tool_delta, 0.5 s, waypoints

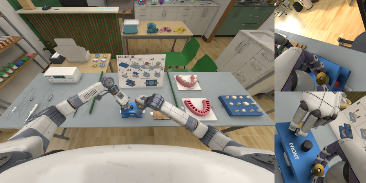R 21 620 307, 0 100 -1, -61 1 79, 19, tips 16 30 124, 24 62 125, 6 64 126, -10 41 57, -21 40 52. L -104 619 306, 0 100 0, -84 0 54, 19, tips 16 -30 124, 23 -63 126, 6 -64 125, -10 -41 57, -21 -41 52. Base. Head 0 54. Camera 713, 0 81 58, 100 0 0

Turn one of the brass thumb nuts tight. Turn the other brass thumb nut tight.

R499500499499499591506t500496500i500504500m500503500r500500500l500500501 L498500500501501592506t500504500i500497500m500496500r501500500l500500500 B500500500
